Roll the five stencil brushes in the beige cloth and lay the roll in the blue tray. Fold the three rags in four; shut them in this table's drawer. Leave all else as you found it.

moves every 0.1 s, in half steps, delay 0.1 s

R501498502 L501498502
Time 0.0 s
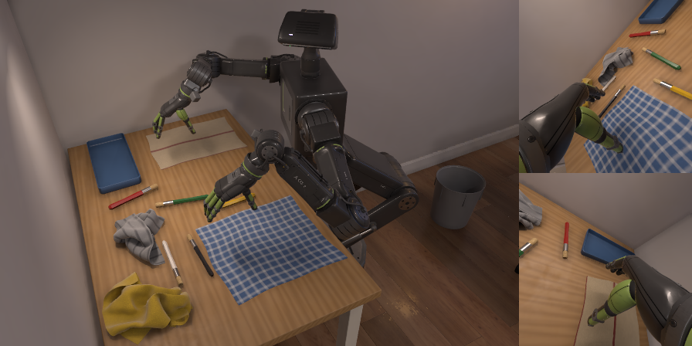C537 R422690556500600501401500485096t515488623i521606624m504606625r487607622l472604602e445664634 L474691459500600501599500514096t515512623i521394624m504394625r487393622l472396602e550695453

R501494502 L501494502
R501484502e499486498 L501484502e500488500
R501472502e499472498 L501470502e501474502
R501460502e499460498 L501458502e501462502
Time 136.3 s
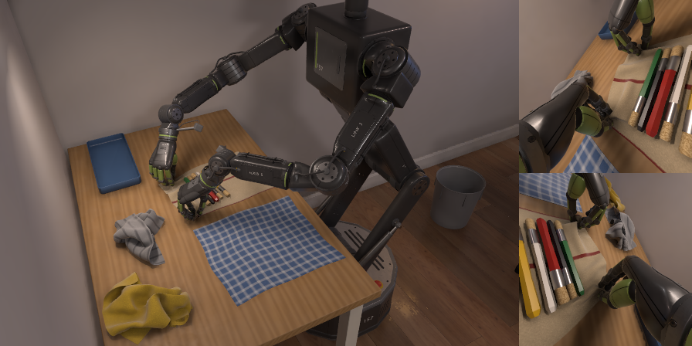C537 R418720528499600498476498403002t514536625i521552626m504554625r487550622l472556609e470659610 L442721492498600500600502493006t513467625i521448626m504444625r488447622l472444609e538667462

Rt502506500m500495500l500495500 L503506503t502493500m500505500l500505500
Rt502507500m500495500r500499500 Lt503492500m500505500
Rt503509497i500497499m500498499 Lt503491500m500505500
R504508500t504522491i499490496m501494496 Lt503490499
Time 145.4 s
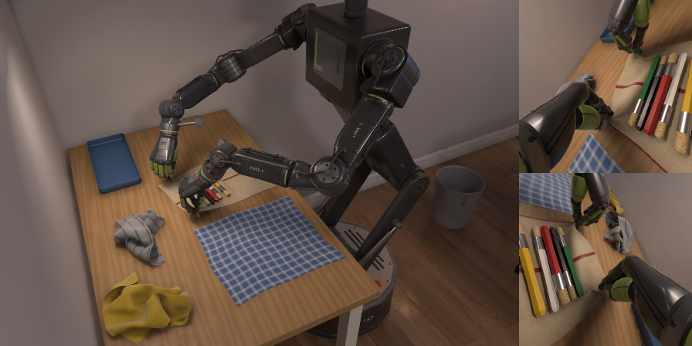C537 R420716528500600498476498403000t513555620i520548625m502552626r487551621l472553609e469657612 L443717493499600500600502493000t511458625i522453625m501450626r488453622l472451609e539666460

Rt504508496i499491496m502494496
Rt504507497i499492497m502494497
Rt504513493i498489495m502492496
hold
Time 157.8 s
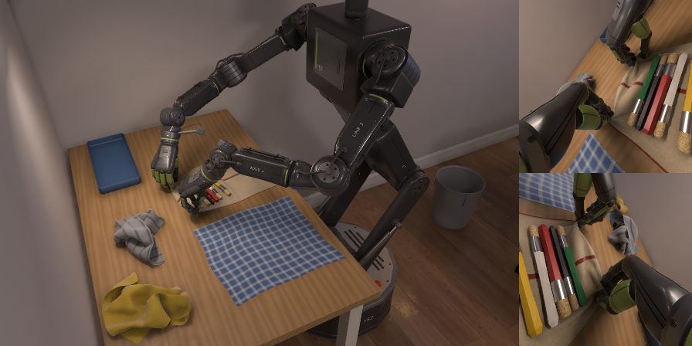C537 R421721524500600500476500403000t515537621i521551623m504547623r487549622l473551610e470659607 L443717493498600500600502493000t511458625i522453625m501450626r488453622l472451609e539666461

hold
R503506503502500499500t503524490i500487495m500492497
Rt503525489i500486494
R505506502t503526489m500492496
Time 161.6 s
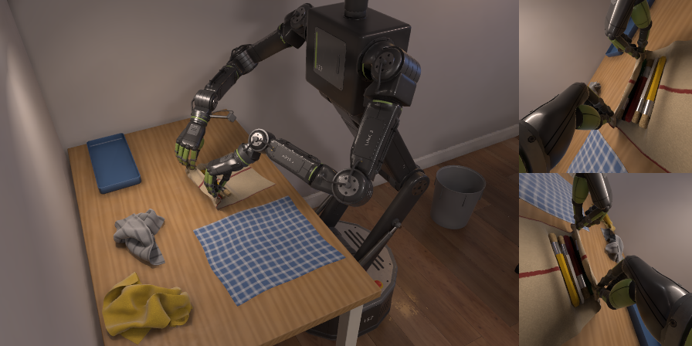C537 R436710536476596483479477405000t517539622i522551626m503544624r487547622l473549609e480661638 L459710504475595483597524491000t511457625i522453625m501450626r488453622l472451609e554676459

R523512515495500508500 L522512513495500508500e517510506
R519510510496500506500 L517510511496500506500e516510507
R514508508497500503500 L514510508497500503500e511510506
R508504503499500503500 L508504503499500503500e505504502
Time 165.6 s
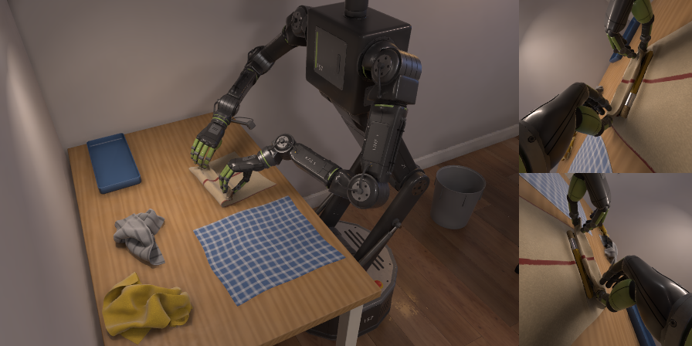C537 R446714544460587471484462409021t516528624i521565626m504565625r487567622l471569610e496667649 L470715511458586471591540487021t515469624i522433627m503433626r486432623l471430610e565683465

R504496499t500495500i500506500l501505499 Lt500507500i499496499m501495500r501495499l501496499
Li500499500
hold
R502498499 Lr500499500
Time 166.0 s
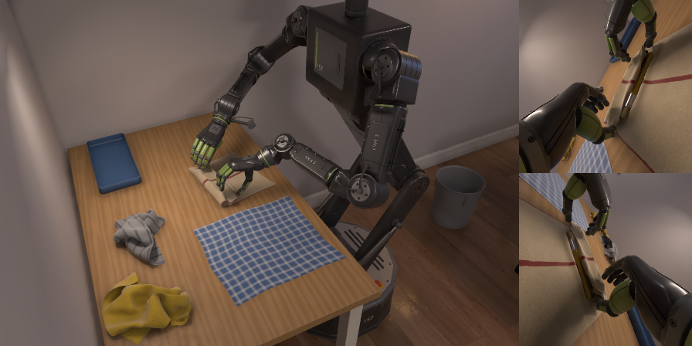C537 R446714544460587471484462409041t515519624i521575626m504575625r487575622l472577609e496667649 L469714511458586471591540487041t515481624i521425625m504425625r488426622l472423609e565683465

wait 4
R501498497
hold
hold
hold
R504486500 L503488501
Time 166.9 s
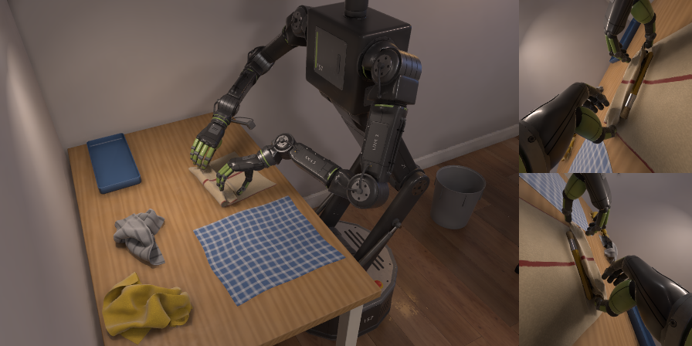C537 R446714543460587471484462409041t515519624i521575626m504575625r487575622l472577609e496667649 L469714511458586471591540487041t515481624i521425625m504425625r488426622l472423609e565683465

R505476502 L504478500
R506472504 L507472502
R507472506 L509472501
R507476508502502499500 L511476500501500497500
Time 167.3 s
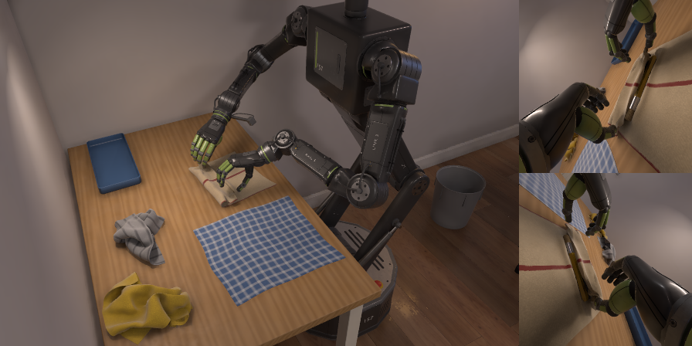C537 R447710544460587471484462409041t515519624i521575626m504575625r487575622l472577609e495666650 L470710512458586471591540487041t515481624i521425625m504425625r488426622l472423609e564683464

R508480510502504495500 L513480499503500492500e492492490
R507482512506504489500e486478508 L514482497508498488500e487490488
R503482514511506485500e476474505 L516482496511498483500
R502482516515510479500e476476499 L519484493515496477500
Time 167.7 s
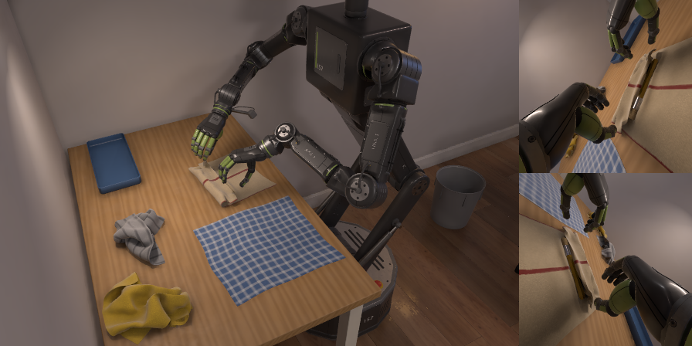C537 R448706547465591476479468408041t515519624i521575626m504575625r487575622l472577609e493661653 L473706511465590475594533489041t515481624i521425625m504425625r488426622l472423609e562681462

R504484520517514476500e477478496 L520484492518494476500
R504484520517514472500e476480494 L520484492520492475500
R505486519516514470500 L520486492521492472500
R503486518515514473500 L519486493522492474500
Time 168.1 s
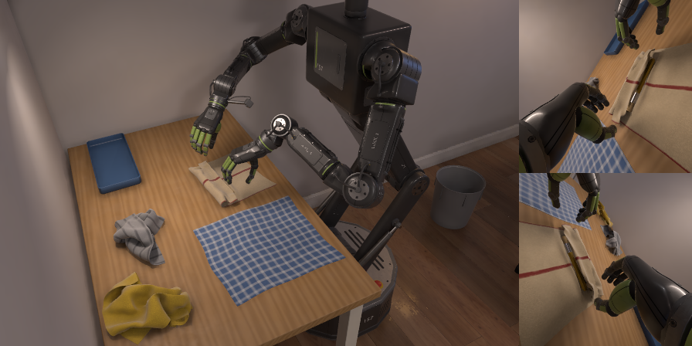C537 R449704552480597489466483407041t515519624i521575626m504575625r487575622l472577609e489658652 L477704510482597485598518497041t515481624i521425625m504425625r488425622l472423609e561679461

R502490516512514476500 L518488491519492478500
R501492514509514479500 L516492492517492483500
R502494510506510483500 L512496493512494487500
R502496506505506490500 L507498497508496493500
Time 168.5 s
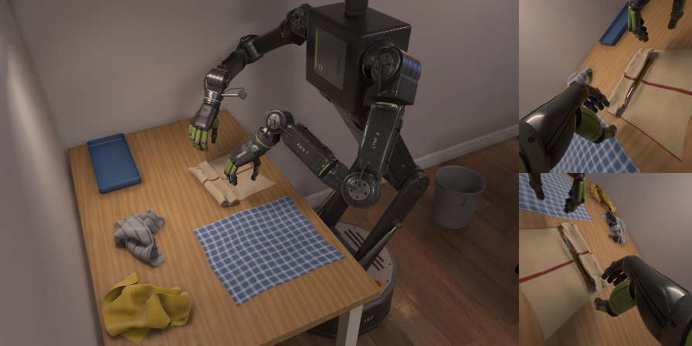C537 R450702556498600499455498411041t515519624i521575626m504575625r487575622l472577609e486655650 L481702509499600499600501505041t515481624i521425625m504425625r488425622l472423609e559678460

hold
L502498499500500500500
hold
R501498497
R499500496503500497500 L499500496502498495500
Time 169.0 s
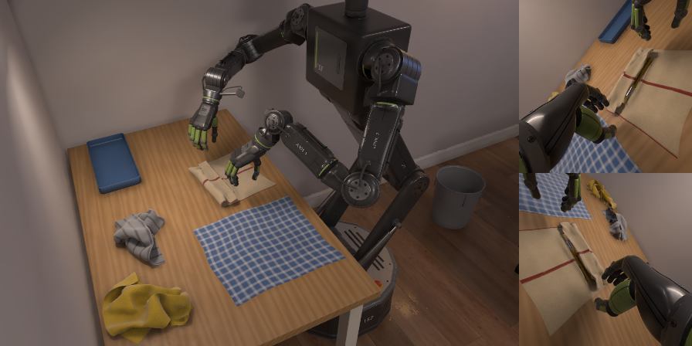C537 R450702556500600500454500411041t515519624i521575626m504575625r487575622l472577609e485655650 L481702509500600500600500505041t515481624i521425625m504425625r488425622l472423609e559678460

R493500494508502493500 L493502494505496490500
R488502492511504489500 L486504492505494485500
R488504492514506486500 L484504491506492483500
R486504491516506485500 L483506489509490479500
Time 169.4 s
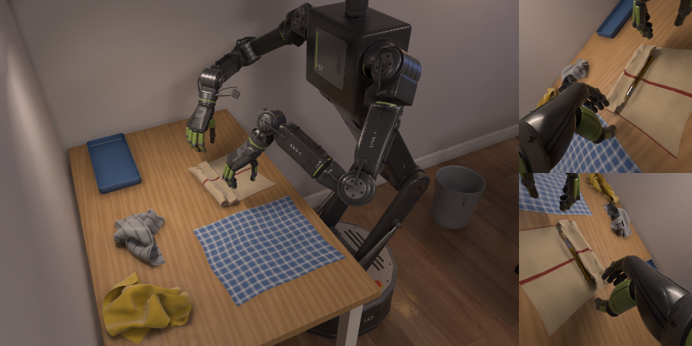C537 R448703555506600506453508412041t515519624i521575626m504575625r487575622l472577609e483656646 L479703507509600503599491509041t515481624i521425625m504425625r488425622l472423609e556677461

R483504489517508483500 L482506488511488479500
R482506488519508482500 L482506488511486479500
R482506488518508480500 L482506486512486476500
R482506488518510480500 L480506486512486476500
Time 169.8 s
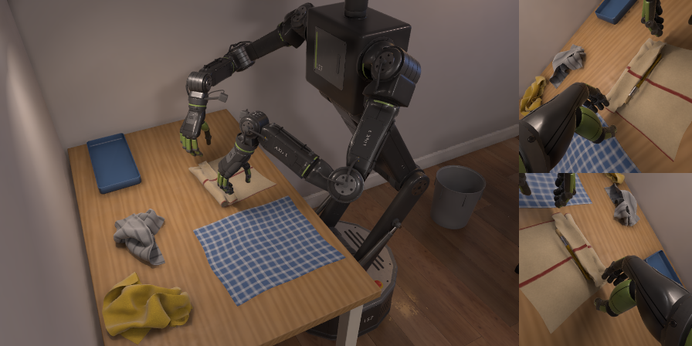C537 R444705553520596518450526417041t515519624i521575626m504575625r487575622l472577609e477658636 L475705505524596512595474516041t515481624i521425625m504425625r488425622l472423609e550676463

R482506488518510480500 L480508486513486478500
R483506489517508483500 L482508488513486478500
R483506489515508483500 L483506489512488480500
R486504492514508486500 L486504491511488483500
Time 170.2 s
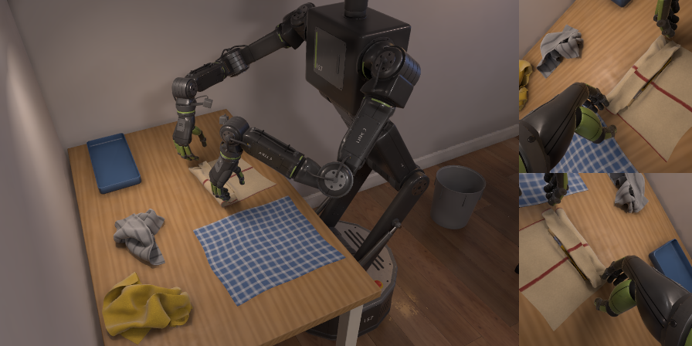C537 R440707551537588529450545426041t515519624i521575626m504575625r487575622l472577609e471657622 L471707503540588525586454523041t515481624i521425625m504425625r488425622l472423609e541673467

R491502493512508487500 L488504492509490486500
R492502495509506490500 L491504493506492489500e482484498
R493502494506504493500 L494502496505494492500e486484492
hold
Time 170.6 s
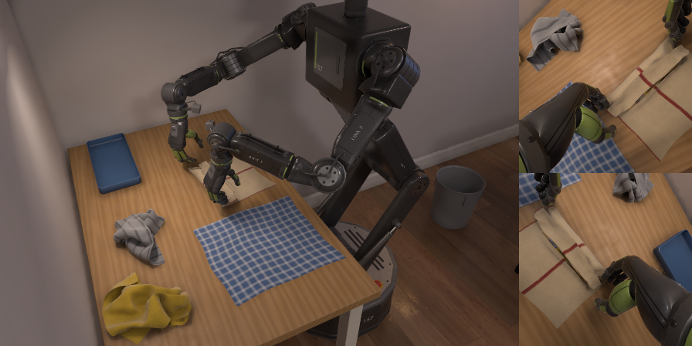C537 R438707550546583533451554432041t515519624i521575626m504575625r487575622l472577609e469656615 L468708501546582533580445526041t515481624i521425625m504425625r488425622l472423609e537670467

hold
L502498499
R503498501500500500500
L502498499
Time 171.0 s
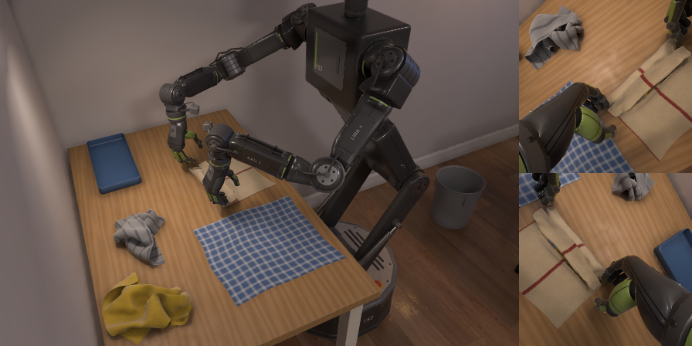C537 R438707550546582534451555432041t515519624i521575626m504575625r487575622l472577609e469656614 L468708501547582533579445526041t515481624i521425625m504425625r488425622l472423609e537670467

hold
R502502499 L502502499
R502506499 L502508499
R502510499 L502510499
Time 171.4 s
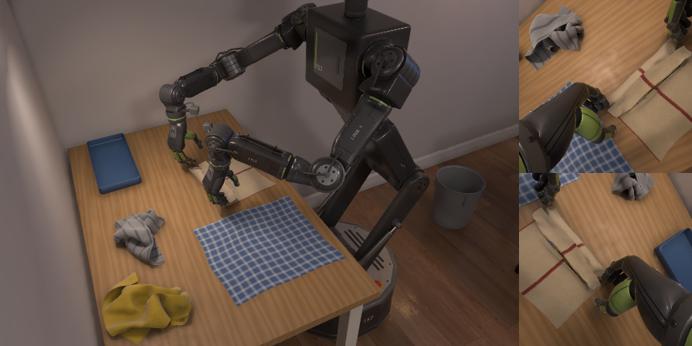C537 R438708550546582534451555432041t515519624i521575626m504575625r487575622l472577609e469656614 L468709501547582533579445526041t515481624i521425625m504425625r488425622l472423609e537670467

R502510499 L502510499
R502510499502502499500 L501510497
R502510499 L502510499
R502508499 L502508499
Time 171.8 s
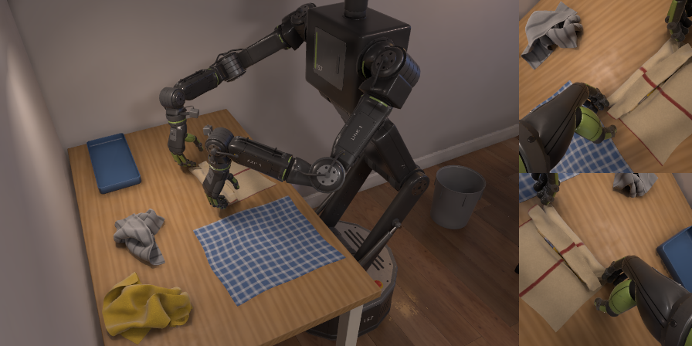C537 R438711550547582534451556433041t515519624i521575626m504575625r487575622l472577609e469657613 L468711501547582533579445526041t515481624i521425625m504425625r488425622l472423609e537671468

R503508501 L502508499
R503510501 L502510499
R502510499 L502510499
R502508499 L502510499
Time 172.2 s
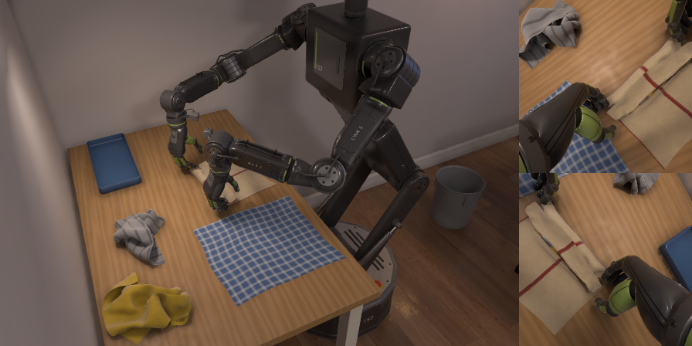C537 R438714550547582534451556433041t515519624i521575626m504575625r487575622l472577609e470658613 L468714501547582533579445526041t515481624i521425625m504425625r488425622l472423609e538672468

R502508499 L502508499501500502500
R504508500 L503508501
R505506502 L504506500
R505504502 L505506502
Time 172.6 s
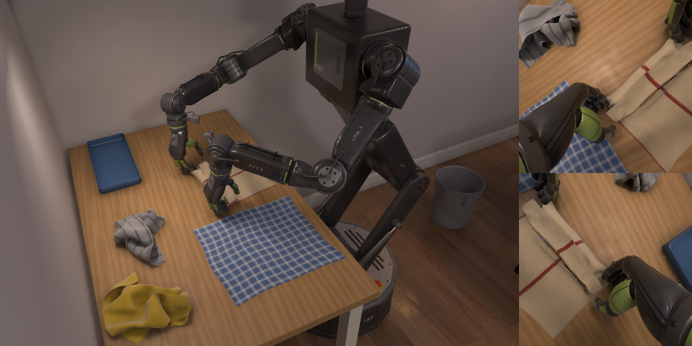C537 R438716550547582534451556433041t515519624i521575626m504575625r487575622l472577609e470659613 L468716501546582533580445525041t515481624i521425625m504425625r488425622l472423609e539672468

R505504502 L506504504
R508502503 L506502504
R508500505 L508500503
R508498505 L510498505
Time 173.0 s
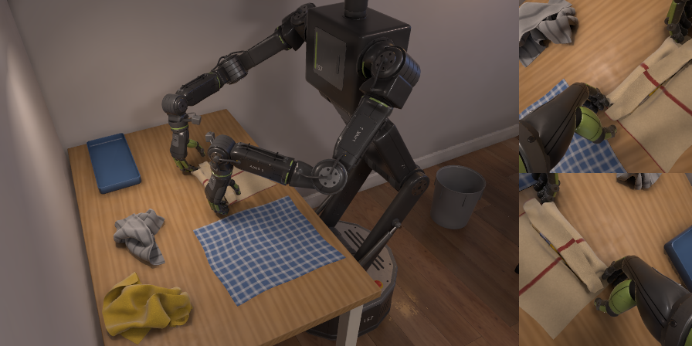C537 R439717551547582534451556433040t515519624i521575626m504575625r487575622l472577609e471659614 L469717502546582533580445525041t515481624i521425625m504425625r488425622l472423609e540673469

R511498506 L511498506
R511498506 L510498505
R510498505 L510498505
R508498505 L510498505
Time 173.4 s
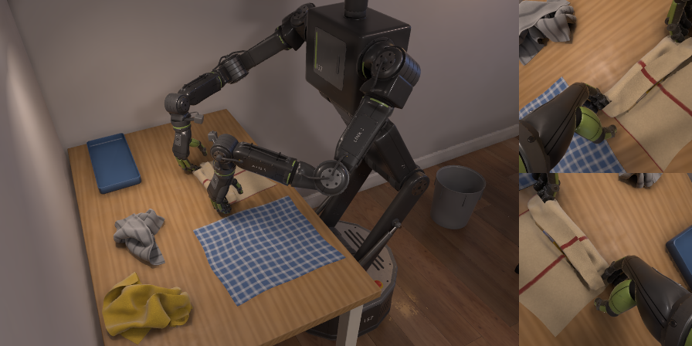C537 R441717552547582534451556433040t515519624i521575626m504575625r487575622l472577609e471660615 L470717503546582533580445525041t515481624i521425625m504425625r488425622l472423609e541674468

R508498503
L504498500
Rm500500501
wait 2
R502498499t500503500i500496500m500496500r500496500l500497500 L500498500t500497500i500503500m500504500r500504500l500505500
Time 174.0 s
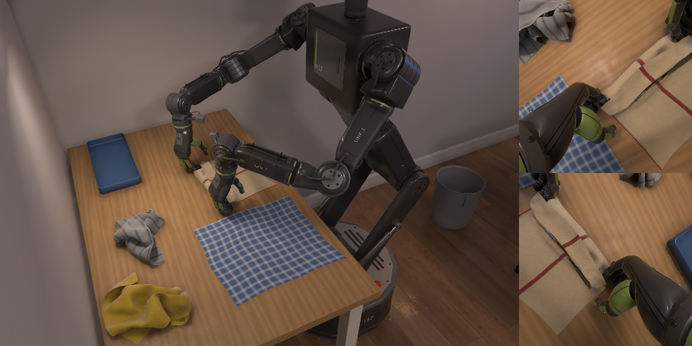C537 R441717552547582534451556433040t515519624i521575626m504574626r487575622l472577609e472660617 L471717503546582533580445525041t515481624i521425625m504425625r488425622l472423609e541674468

R503498497t500505501i500494500m500494500r500495500l500495500 L499498498t500495500i500505500m500505500r500505500l500506500
R502496495i500494500r500495500 L497498499m500505500r500505500l500506500
R502496495t500504500i500494500m500494500r500495500l500495500 L497498499t500496500i500505500m500505500r500505500l500506500
R502498495t500506500i500494500m500494500r500495500l500495500 L497498499t500497500i500505500m500505500r500505500l500505500
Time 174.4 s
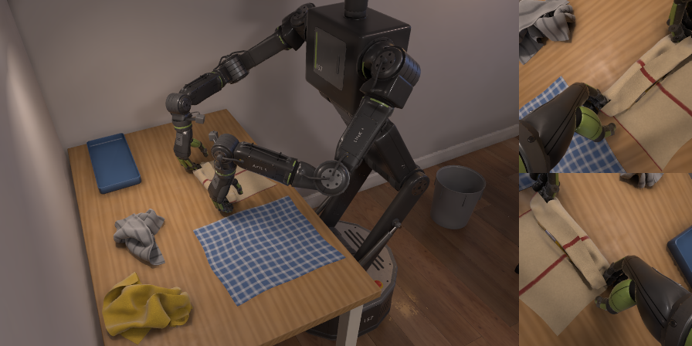C537 R442716552547582534451556433030t515523625i521569626m504569626r487570622l472572609e471660616 L471717503546582533580445525032t515477624i521430625m504430625r488430622l472429609e541674469

R502498495t500506500i500494500m500494500r500495500l500495500 L497498499t500497500i500505500m500505500r500505500l501505500
R500496496t500505500i500494500m500494500r500495500l500495500 L497498499t500496500i500505500m500505500r500505500l501505500
R500496496t500505500i500494500m500494500r500495500l500495500 L497498499t500496500i500505500m500505500r500505500l500505500
R502498495t500506500i500494500m500494500r500495500l500495500 L497496499t500496500i500505500m500505500r500505500l500504500
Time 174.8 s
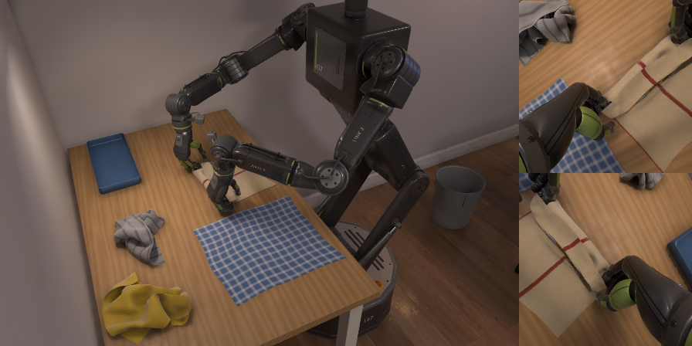C537 R441716550547582534451556433016t515530625i521561626m504560626r487563622l472565609e471660615 L470717503546582533580445525021t515473624i521437625m504437626r488437622l473437609e540674469

Ri500494500m500494500r500495500l500495500 L497496499t500496500i500505500m500505500r500506500l500504500
R503498497t500506500i500493500m500494500r500495500l500495500 L497498499t500496500i500505500m500506500r500506500l500504500
R502496495t500506499i500493499m500494499r500495500l500494500 L497498499t500496500i500505500m500506500r500506500l500504500
R502496495t500506499i500493499m500494499r500495500l501494500 L497498499t500496500i500505500m500506500r500506500l500504500
